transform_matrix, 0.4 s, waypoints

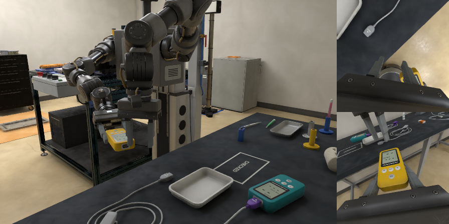R 518 356 32, 31 84 -44, 94 -34 0, 65. L 550 516 72, 4 3 -100, 52 -85 0, 48. Camera 980 1031 352, -70 -66 -28, -69 73 0
right matrix: 0.153 0.939 0.308 0.518 0.416 -0.344 0.842 0.356 0.897 0.000 -0.443 0.032; gripper: 0.065
left matrix: 0.853 0.520 0.040 0.550 0.519 -0.854 0.025 0.516 0.048 -0.001 -0.999 0.072; gripper: 0.048

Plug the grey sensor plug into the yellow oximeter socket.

right matrix: 0.151 0.939 0.308 0.517 0.412 -0.343 0.844 0.356 0.898 0.000 -0.439 0.033; gripper: 0.055
left matrix: 0.997 0.031 0.075 0.561 0.030 -1.000 0.006 0.599 0.075 -0.003 -0.997 0.058
